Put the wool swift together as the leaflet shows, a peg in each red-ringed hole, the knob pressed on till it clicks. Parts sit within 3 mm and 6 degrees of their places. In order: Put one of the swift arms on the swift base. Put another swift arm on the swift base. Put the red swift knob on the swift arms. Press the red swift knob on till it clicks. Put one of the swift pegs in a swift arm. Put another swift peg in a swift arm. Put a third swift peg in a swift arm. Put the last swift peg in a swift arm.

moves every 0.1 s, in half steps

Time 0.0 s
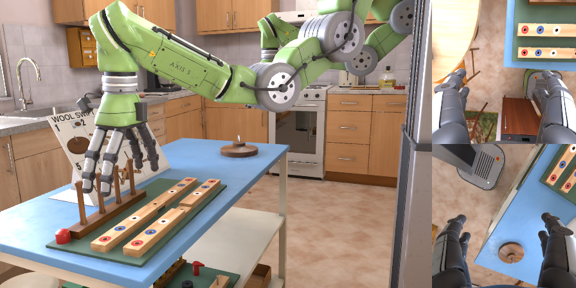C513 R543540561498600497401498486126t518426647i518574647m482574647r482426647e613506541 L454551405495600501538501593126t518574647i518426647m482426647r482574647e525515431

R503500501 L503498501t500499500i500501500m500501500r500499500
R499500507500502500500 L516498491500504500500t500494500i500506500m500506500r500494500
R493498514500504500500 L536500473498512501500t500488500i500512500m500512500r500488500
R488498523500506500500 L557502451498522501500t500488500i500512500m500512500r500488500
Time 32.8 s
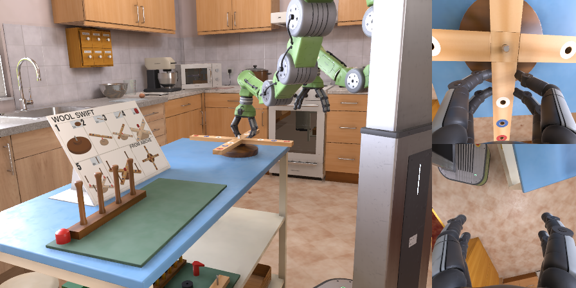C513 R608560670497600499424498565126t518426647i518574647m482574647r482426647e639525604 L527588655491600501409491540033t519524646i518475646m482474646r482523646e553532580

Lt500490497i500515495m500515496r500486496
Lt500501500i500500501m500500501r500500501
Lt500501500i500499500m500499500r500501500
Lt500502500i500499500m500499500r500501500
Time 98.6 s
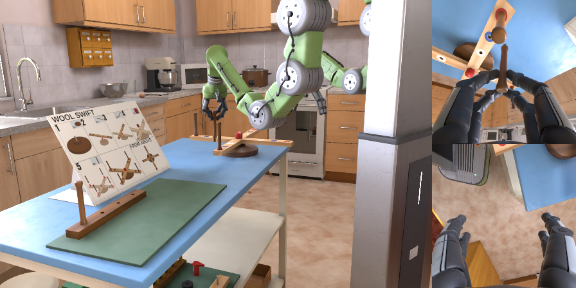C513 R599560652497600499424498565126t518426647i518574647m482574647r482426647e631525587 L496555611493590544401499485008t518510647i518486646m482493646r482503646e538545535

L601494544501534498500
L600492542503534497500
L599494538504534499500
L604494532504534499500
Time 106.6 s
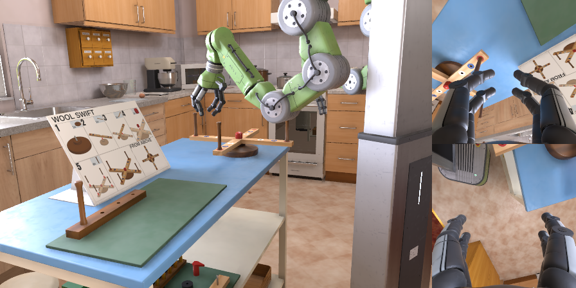C513 R599560652497600499424498565126t518426647i518574647m482574647r482426647e630525587 L485546571476594524414491450032t518524647i518476646m482477646r482523646e546537520

L431498413496466499500
L431500413498466501500
L431500413499468502500
L431498413497468503500
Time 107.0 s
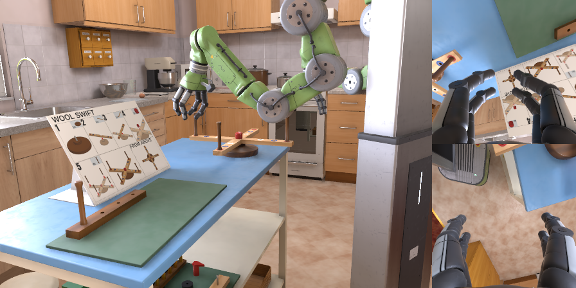C513 R599560652497600499424498565126t518426647i518574647m482574647r482426647e630525587 L471546552472595517428491431032t518524647i518476646m482477646r482523646e541536517

L431498413497466503500
L431498413499466502500
L431498413499466504500
L433498412499466504500
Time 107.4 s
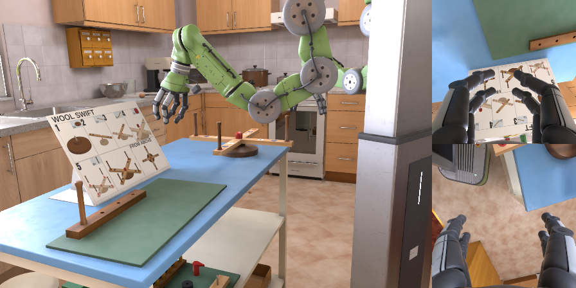C513 R599560652497600499424498565126t518426647i518574647m482574647r482426647e630525587 L456545534468594509447490416032t518524647i518476646m482477646r482523646e533536515

L433498412500466506500
L431498413500468506500
L433500412500466508500
L438502413502464508500
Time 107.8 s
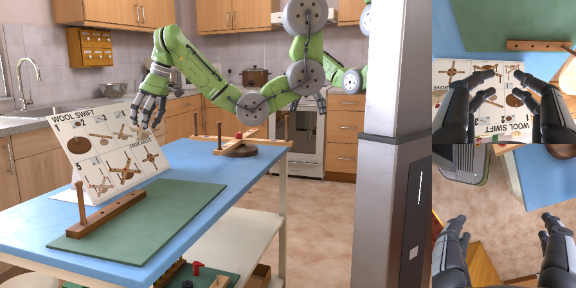C513 R599560652497600499424498565126t518426647i518574647m482574647r482426647e630525587 L441546515464593501470489405032t518524647i518476646m482477646r482523646e523537511

L444504413502464508500
L451506416500464508500
L461510421498462509500
L468512426499462511500
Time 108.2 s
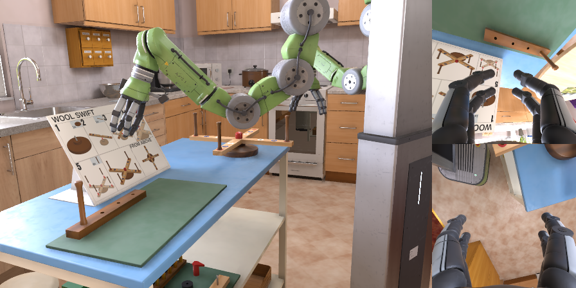C513 R598559652497600499424498565126t518426647i518574647m482574647r482426647e630525587 L430548497460591491496489401032t518524647i518476646m482477646r482523646e515538506

L473514429501462510500
L478516431501462510500
L480518433499464513500
L485520434499464513500
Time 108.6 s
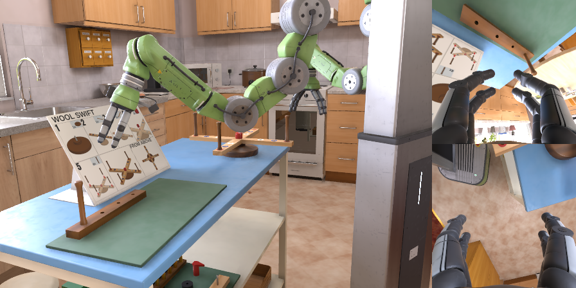C513 R598560652497600499424498565126t518426647i518574647m482574647r482426647e630525587 L424551482458589480524490403032t518524647i518476646m482477646r482523646e514539502

L487520437499464513500
L489520437500464515500
L489522437500464516500
L489522437500464516500
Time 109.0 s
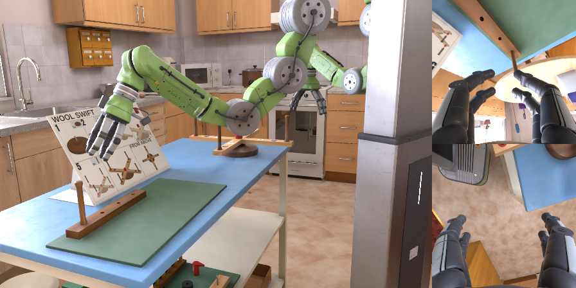C513 R598560652497600499424498565126t518426647i518574647m482574647r482426647e630525587 L421556467457585470549494413032t518524647i518476646m482477646r482523646e514541499

L489520443500468515500
L492516453500474515500
L494508470501484510500
L501502487499492504500
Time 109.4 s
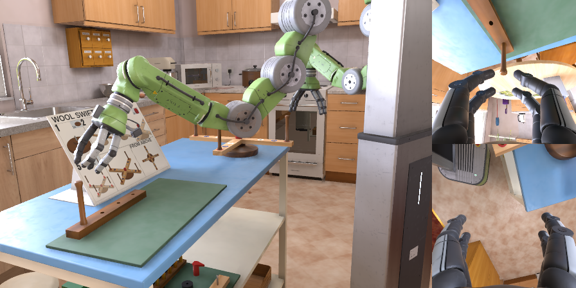C513 R598559652497600499424498565126t518426647i518574647m482574647r482426647e630525587 L419560457456581462565499424032t518524647i518476646m482477646r482523646e514542497

L501498498
Le514478505
hold
Le513478503
L504498499
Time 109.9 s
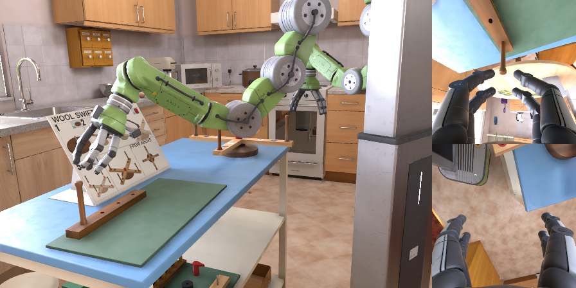C513 R598560652497600499424498565126t518426647i518574647m482574647r482426647e630525587 L419560457456581461566499425032t518524647i518476646m482477646r482523646e514542498

L506498500
hold
hold
hold
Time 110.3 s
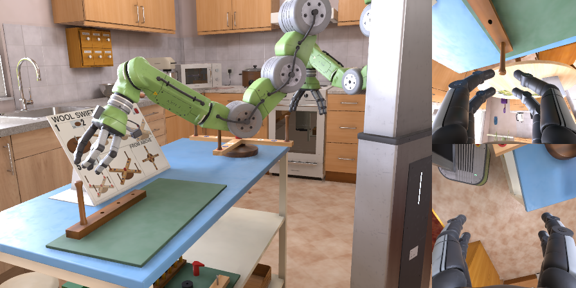C513 R598560652497600499424498565126t518426647i518574647m482574647r482426647e630525587 L419560457456581461566499425032t518524647i518476646m482477646r482523646e515542498

L491512496501500502500
L481528491
L475540484502500501500
L476544479
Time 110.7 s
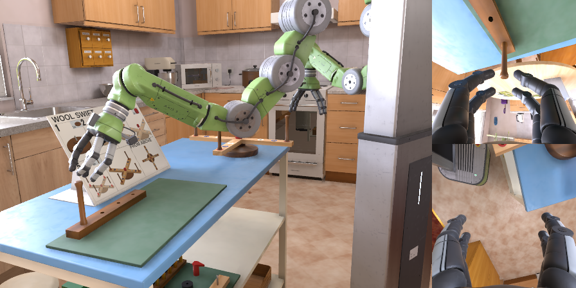C513 R598560652497600499424498565126t518426647i518574647m482574647r482426647e630525587 L415565455456581461566500425032t518524647i518476646m482477646r482523646e513542497

L480538480
L486528485
L491518490
L496512493
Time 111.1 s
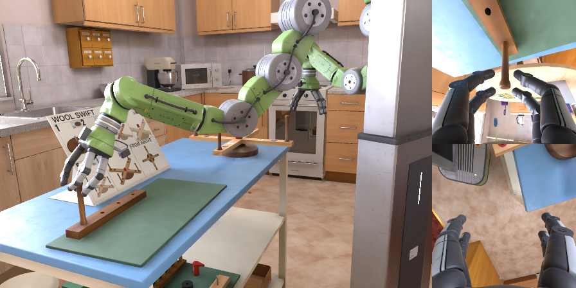C513 R598560652497600499424498565126t518426647i518574647m482574647r482426647e630525587 L411572452456581461566500425032t518524647i518476646m482477646r482523646e511541495

L499506496
hold
hold
hold
Lt500495500i500504500m500504500r500496500
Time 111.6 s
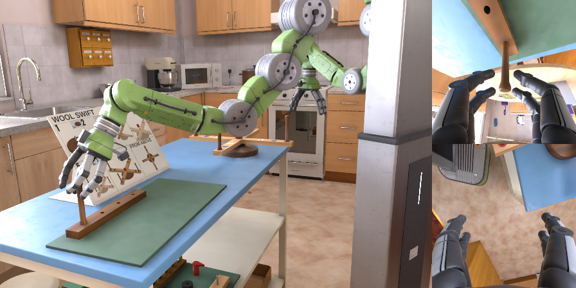C513 R598560652497600499424498565126t518426647i518574647m482574647r482426647e630525587 L411573451455581462566501425031t518524647i518476646m482477646r482523646e511541495

hold
Lt500495500i500504500r500496500
Lt500495500i500504500m500504500r500496500
Lt500495500i500504500m500504500r500496500
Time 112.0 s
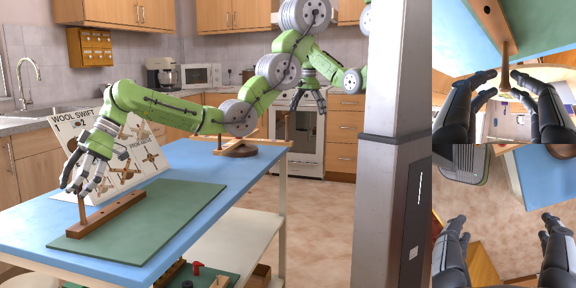C513 R598560652497600499424498565126t518426647i518574647m482574647r482426647e630525587 L411573451455581462566501425020t518517647i518481646m482482646r482519646e511541495

Lt500495500i500504500r500496500
Lt500495500i500504500m500504500r500496500
Lt500495500i500504500m500504500r500496500
Lt500495500i500504500m500504500r500496500
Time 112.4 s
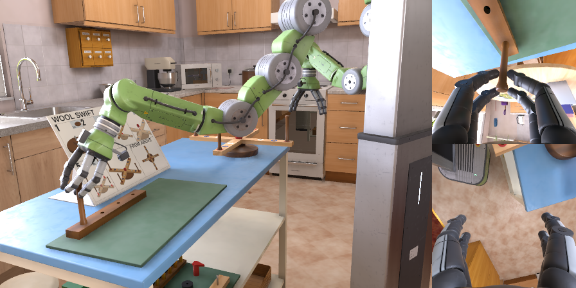C513 R598560652497600499424498565126t518426647i518574647m482574647r482426647e630525587 L411573451455581462566501425011t518512647i518484647m482486646r482514646e511541495

Lt500500499i500499500m500504500r500496500
Lt500501499m500504500r500496500
Li500500499m500504500r500496500
Lm500504500r500496500
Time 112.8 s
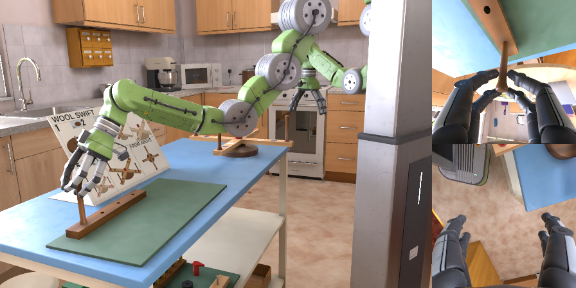C513 R598560652497600499424498565126t518426647i518574647m482574647r482426647e630525587 L411573451455581462566501425013t518513646i518483647m482491646r482510646e511541495

Lm500504500r500496500
Lm500504500r500496500
Lt500498499i500503499m500502499r500498499
Lt500493497i500511496m500509495r500490495
Lt500488495i500518493m500516491r500484491
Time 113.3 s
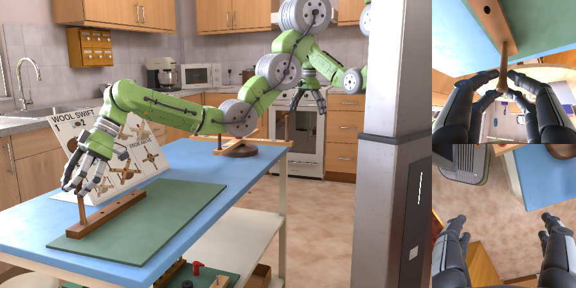C513 R598560652497600499424498565126t518426647i518574647m482574647r482426647e630525587 L411573451455581462566501425011t518512646i518485646m482494646r482506646e511541495

L504492499t500487494i500519492m500518490r500482490
L504484499m500517491
L502472499
L502460501
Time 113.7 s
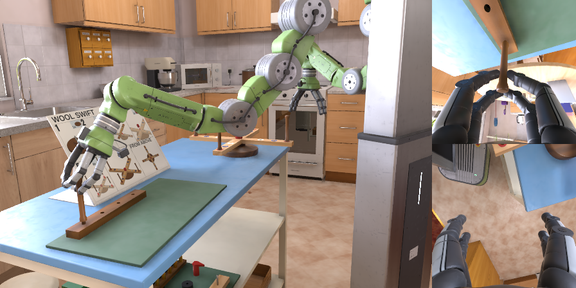C513 R598560652497600499424498565126t518426647i518574647m482574647r482426647e630525587 L411571451455581461566501425008t518511646i518486645m482495645r482505645e511540495

L508450516499504498500
L518448543501510496500
L525458572502514491500
L531470593501518489500
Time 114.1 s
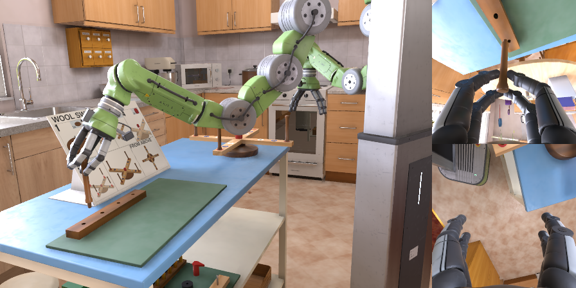C513 R598559652497600500424498565126t518426647i518574647m482574647r482426647e630525587 L414561460455582465561499421008t518511646i518486645m482495645r482505645e511540498

L535478602501520489500
L536482604501522489500
L534482605503522489500
L535482607503522489500
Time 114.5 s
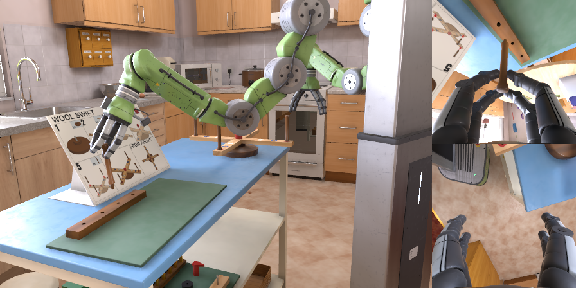C513 R599560652497600499424498565126t518426647i518574647m482574647r482426647e630525587 L421557482456585472548496412008t518511645i518486645m482495645r482505645e515542505

L536484606504522491500
L538484604504522491500
L540484603502522491500
L542486605502524491500
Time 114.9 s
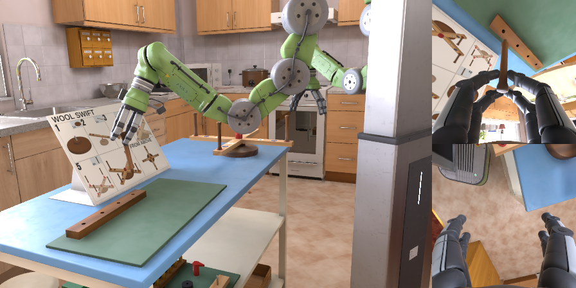C513 R598560652497600500424498565126t518426647i518574647m482574647r482426647e630525587 L428554504458588480533495406008t518511645i518486645m482495645r482505645e518542512

L544490604504522491500
L546490602504522493500
L548490601502522493500
L549492601503522495500
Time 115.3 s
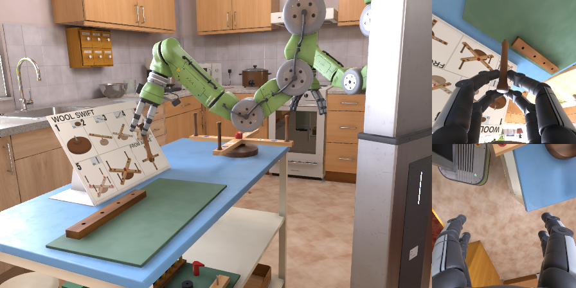C513 R599560652497600499424498565126t518426647i518574647m482574647r482426647e630525587 L437552525459591488518495402008t518511645i518486645m482495645r482505645e522542518

L551496600505522495500
L553498600505522495500
L555498597503520495500
L557498597503520495500
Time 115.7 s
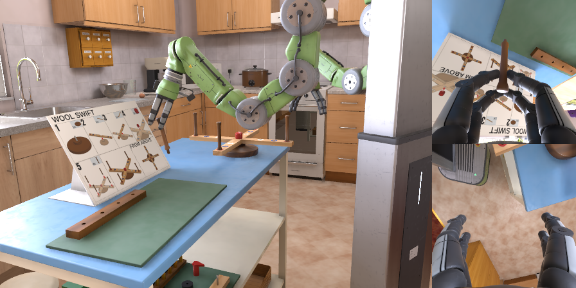C513 R599560652497600499424498565126t518426647i518574647m482574647r482426647e630525587 L448551547461592496503496400008t518511645i518486645m482495645r482505645e527542524

L557498597503520497500
L557500597503520497500
L556500595503520497500
L556500595505522497500
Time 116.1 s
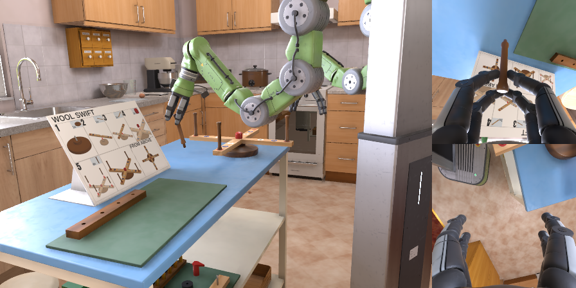C513 R599560652497600499424498565126t518426647i518574647m482574647r482426647e630525587 L460551568462593502488498401008t518511645i518486645m482495645r482505645e532541530

L556498595506522498500
L556498595504520499500
L556498593504520499500
L556498595504520499500
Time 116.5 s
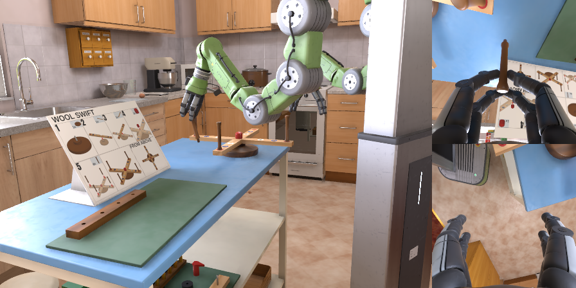C513 R599560652497600499424498565126t518426647i518574647m482574647r482426647e631525587 L471551588464593510473500404008t518511645i518486645m482495645r482505645e534541537

L556500593504520499500
L556498595504520501500
L556498593506520500500
L556498593506522500500
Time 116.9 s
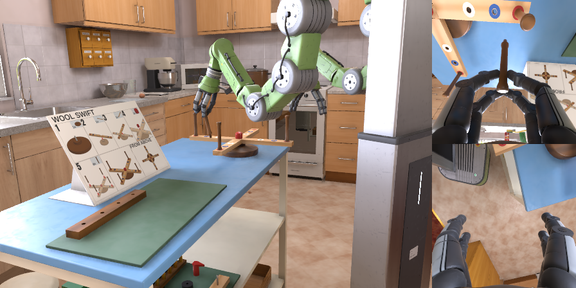C513 R599560652497600499424498565126t518426647i518574647m482574647r482426647e631525587 L483551609466592517460502408008t518511645i518486645m482495645r482505645e537540546

L556498593506522500500
L558498592505520503500
L559498590505520503500
L561498589507522502500
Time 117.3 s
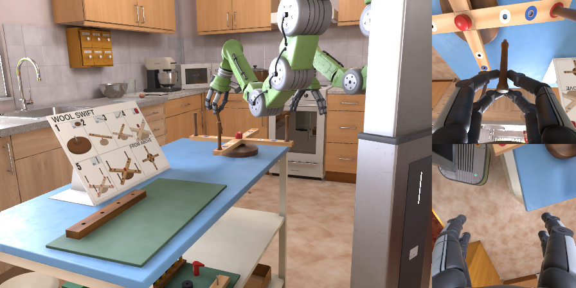C513 R599560652497600499424498565126t518426647i518574647m482574647r482426647e631525587 L495552629468591524447504415008t518511645i518486645m482495645r482505645e540537555

L563498589507524504500
L562498587507524504500
L564498586507524504500
L564498586508522506500
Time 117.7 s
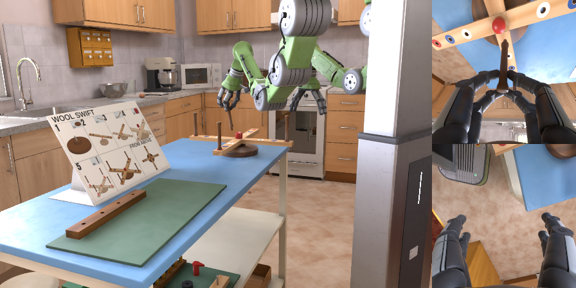C513 R599560652497600499424498565126t518426647i518574647m482574647r482426647e631525587 L509551649470590533433505426008t518511645i518486645m482495645r482505645e545533563

L566500584508522506500
L568500583508524506500
L568498583508524506500
L567498582508524508500
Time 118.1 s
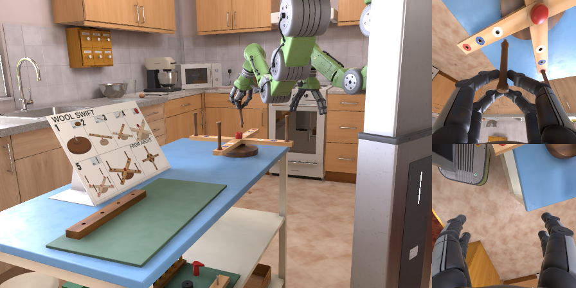C513 R599560652497600499424498565126t518426647i518574647m482574647r482426647e631525587 L523552668472587541422504438008t518511645i518486645m482495645r482505645e551528572

L567498582508524508500
L567498582508524508500
L564504576508522508500
L555514566508520508500
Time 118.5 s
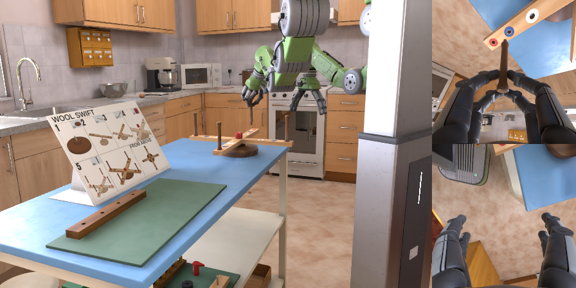C513 R599560652497600499424498565126t518426647i518574647m482574647r482426647e631525587 L538552686474583549412501452008t518511645i518486645m482495645r482505645e557519580

L537524546507514504500
L515528519
L500524500
L495512495
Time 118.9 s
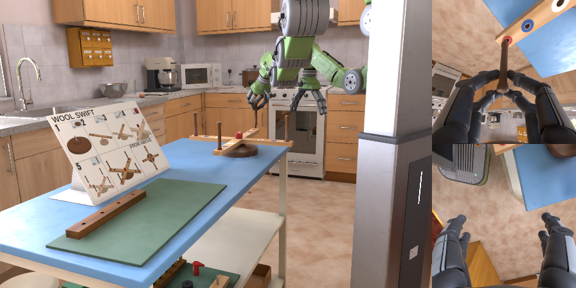C513 R599560652497600499424498565126t518426647i518574647m482574647r482426647e631525587 L543558692475581553410500457008t518511645i518486645m482495645r482505645e559515582

L497502497
hold
hold
hold
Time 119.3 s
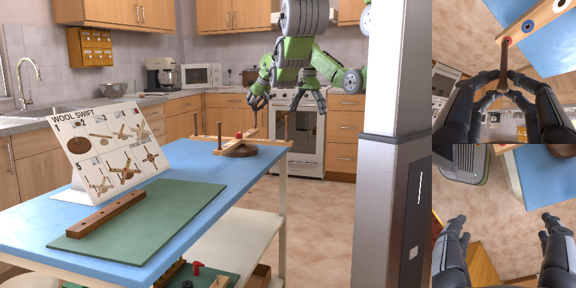C513 R599560652497600499424498565126t518426647i518574647m482574647r482426647e631525587 L543558692476581553410501457008t518511645i518486645m482495645r482505645e559516582

hold
L494498493
hold
L497498495501500502500
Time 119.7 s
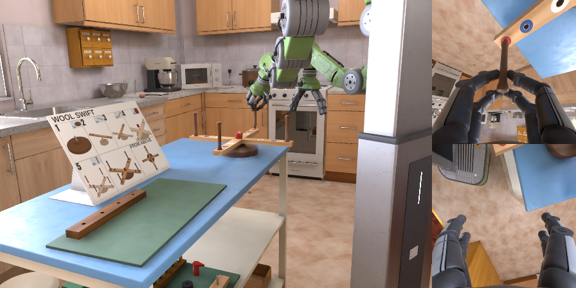C513 R599560652497600499424498565126t518426647i518574647m482574647r482426647e631525587 L542558692476581553410501457008t518511645i518486645m482495645r482505645e559516582

hold
hold
hold
L499498498
L496498499501500498500
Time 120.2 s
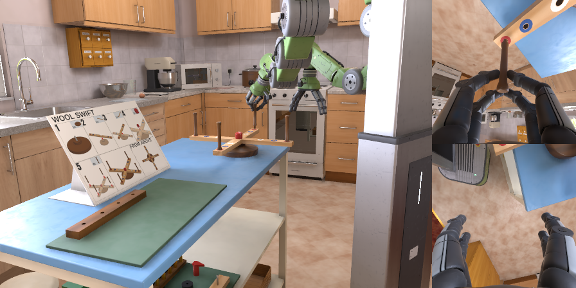C513 R599560652497600499424498565126t518426647i518574647m482574647r482426647e631525587 L542558692475581553410500457008t518511645i518486645m482495645r482505645e559516582

L494500500
L492502500501500498500
L494504500501500498500
L498504499
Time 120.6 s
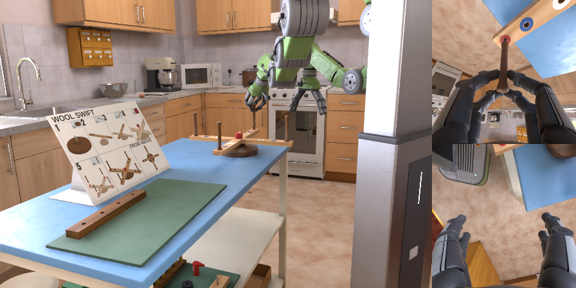C513 R599560652497600499424498565126t518426647i518574647m482574647r482426647e631525587 L541559693477581554410502457008t518511645i518486645m482495645r482505645e558516582

L499506498
L499506496
L501508496
L501508496
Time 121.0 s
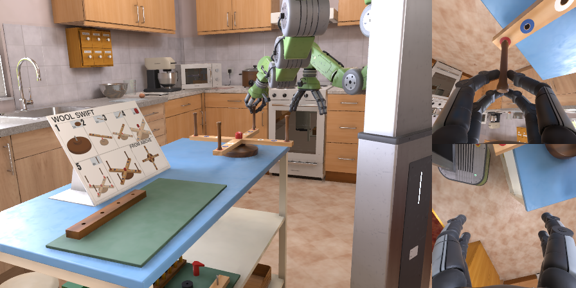C513 R599560652497600499424498565126t518426647i518574647m482574647r482426647e631525587 L541561693477581554410502457008t518511645i518486645m482495645r482505645e558516582

L499508496
L499508496
L499506496
L501504496
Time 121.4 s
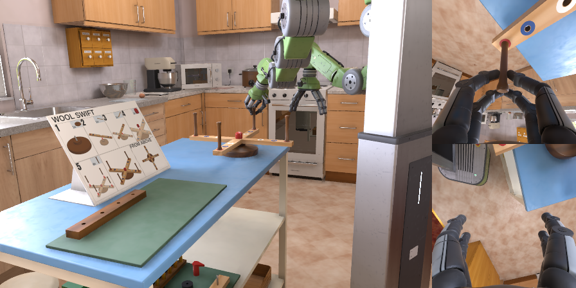C513 R599560652497600499424498565126t518426647i518574647m482574647r482426647e631525587 L541563693477581554410502457008t518511645i518486645m482495645r482505645e558516582

hold
hold
L499498498
hold
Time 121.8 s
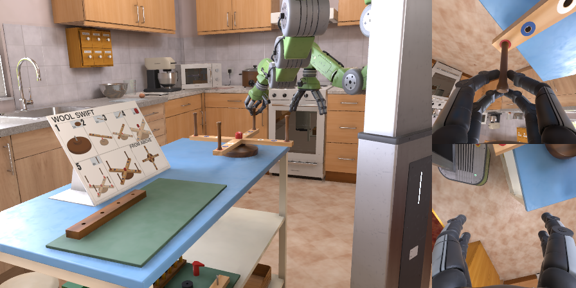C513 R599560652497600499424498565126t518426647i518574647m482574647r482426647e631525587 L541564693477581554410502457008t518511645i518486645m482495645r482505645e558516582

hold
Lt500490496i500514495m500514494r500486494
Lt500496499i500505498m500505498r500495498
Lt500501500i500499500m500499500r500501500
Lt500501500i500499500
Lt500502500i500499500m500498500r500502500
Lt500502500i500498500m500498500r500502500
Lt500505500i500495500m500494500r500506500
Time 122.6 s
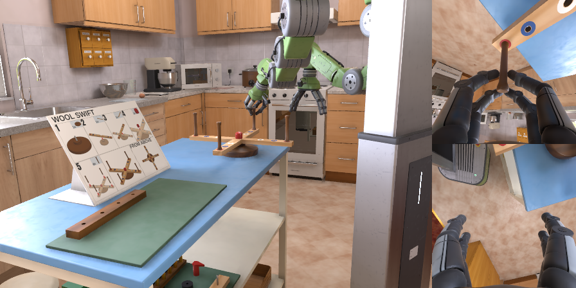C513 R599560652497600499424498565126t518426647i518574647m482574647r482426647e631525587 L541564693477581554410502457014t518513646i518484646m482492646r482508646e558516582

Lt500510500i500490500m500486500r500514500
Li500492501m500486501r500514501
Li500496500
hold
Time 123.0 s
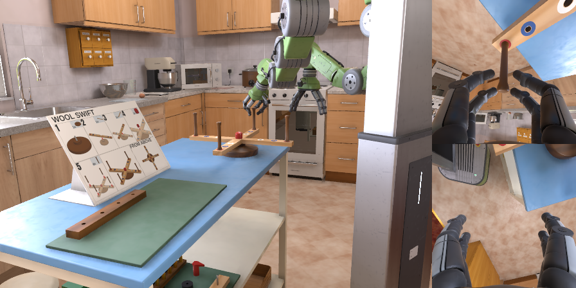C513 R599560652497600499424498565126t518426647i518574647m482574647r482426647e631525587 L541564693477581554410502457031t518523646i518476646m482479646r482521646e558516582

Li500501500
hold
L501492489m500499500r500501500
L505482480
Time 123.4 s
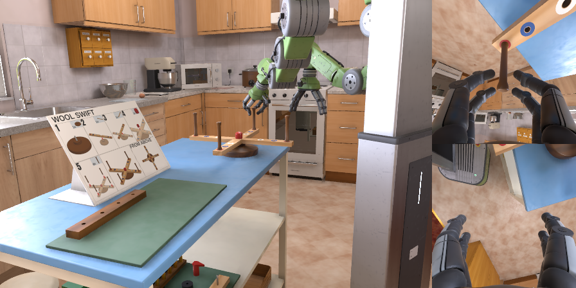C513 R599560652497600499424498565126t518426647i518574647m482574647r482426647e631525587 L541563692477581554410502457031t518523646i518477646m482477646r482523647e558517581

L514468465
L518456452
L517450440
L513446432
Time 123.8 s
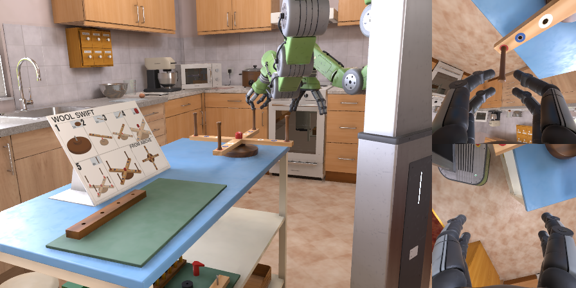C513 R599560652497600499424498565126t518426647i518574647m482574647r482426647e631525587 L545554682477581554409502458031t518523646i518477646m482477646r482524647e559525575

L510448429
L508450430
L506456438
L504466451
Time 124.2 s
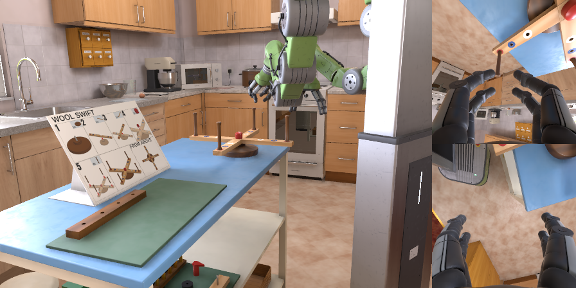C513 R599560652497600499424498565126t518426647i518574647m482574647r482426647e631525587 L546544668477580555409503458031t518523646i518477646m482477646r482524647e560532568

L502480470
hold
hold
hold
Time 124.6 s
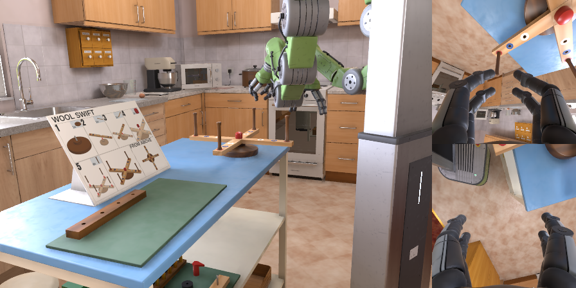C513 R599560652497600499424498565126t518426647i518574647m482574647r482426647e631525587 L547543666477581554410502457031t518523646i518477646m482477646r482524647e560532566

hold
hold
hold
hold
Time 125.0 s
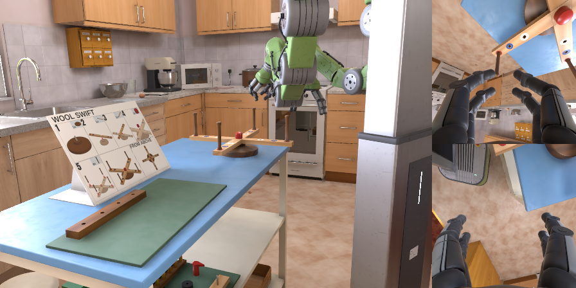C513 R599560652497600499424498565126t518426647i518574647m482574647r482426647e631525587 L547543666477581554410502457031t518523646i518477646m482477646r482524647e560532567

hold
hold
hold
